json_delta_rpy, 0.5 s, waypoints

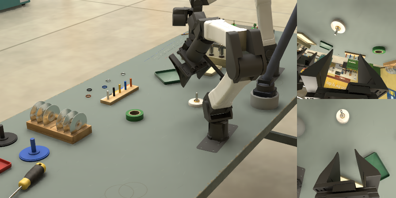R 287 -42 114, -18 41 -90, 90 44 2, 47. L 213 165 119, 55 -30 -78, 35 93 -12, 75. Camera -435 1624 759, 45 -80 -41, -88 -48 -3

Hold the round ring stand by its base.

{"right": {"position": {"x": -34.2, "y": 121.1, "z": -36.1}, "rotation": {"roll": 9.1, "pitch": 4.1, "yaw": 33.1}, "grip": 0.51}, "left": {"position": {"x": -34.2, "y": -35.9, "z": -74.1}, "rotation": {"roll": 6.5, "pitch": -8.9, "yaw": -9.4}}}
